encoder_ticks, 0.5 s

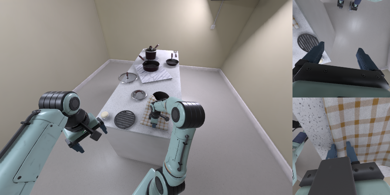R joints 24 3 -12 120 -19 42 -52, 239 -417 919, 0 -1 -100, 46 -89 1, 30. L joints -49 21 1 73 -17 98 49, 294 -43 1209, 0 0 -100, 0 100 0, 94. Torso joints 332. Camera 10 -61 1623, 48 -54 -69, -75 -67 0
2326,2084,1908,3418,1831,2524,1452,30,1490,2285,2061,2879,1853,3166,2601,94,332

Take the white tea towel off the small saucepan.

2328,2084,1909,3417,1832,2524,1411,6,1490,2286,2061,2878,1853,3167,2601,94,332
